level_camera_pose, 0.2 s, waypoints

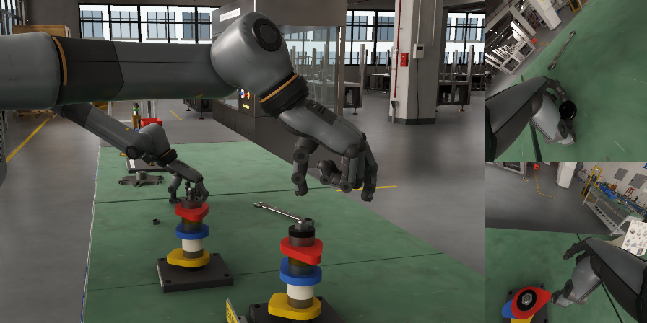R 123 176 678, 5 97 25, 93 4 -37, 48, tips 17 2 123, 27 90 125, 6 43 75, -13 40 67. L -155 415 1435, 1 100 0, -100 1 4, 20, tips 16 -21 108, 26 -70 109, 6 -44 70, -13 -41 61. Base. Camera 415, 0 20 98, 100 0 0
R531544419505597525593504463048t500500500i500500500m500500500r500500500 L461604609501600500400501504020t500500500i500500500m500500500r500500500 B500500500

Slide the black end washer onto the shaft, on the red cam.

Ri501500500 L461604609501600500400501504005t501491498i499510497m500500498r500500498
